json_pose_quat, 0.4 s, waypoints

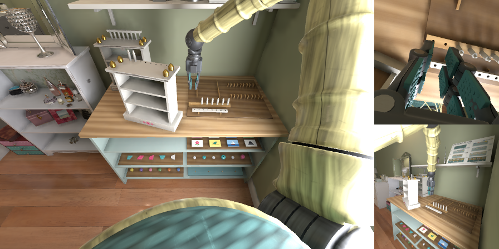R 788 -376 153, 0 0 -100, -50 -87 0, 20. Base. Camera 123 -34 614, 63 -29 -73, -42 -91 0
{"arm": {"position": [0.788, -0.376, 0.153], "rotation": [0.001, -0.966, 0.259, 0.003], "gripper": 0.020}, "base": [0.000, 0.000, 0.000]}

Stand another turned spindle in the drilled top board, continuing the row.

{"arm": {"position": [0.773, -0.433, 0.108], "rotation": [-0.002, -0.973, 0.232, 0.001]}}
